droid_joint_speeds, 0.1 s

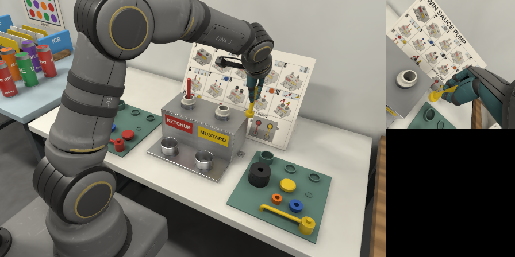R joints 12 18 -10 96 28 34 -40, 549 -136 210, 0 -1 -100, 100 0 0, 3, tips 13 30 104, 20 45 105, 6 47 105. Torso joints 534. Base. Camera -136 -322 616, 70 38 -60, 49 -87 2

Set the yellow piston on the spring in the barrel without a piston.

[-0.57, -0.23, -0.04, 0.23, -0.56, -0.16, 0.86, 1.00, 0.000, 0.000, 0.000, 0.000, 0.000, 0.000, 0.000, 0.000, 0.000, 0.000, 0.000, 0.000, 0.00]
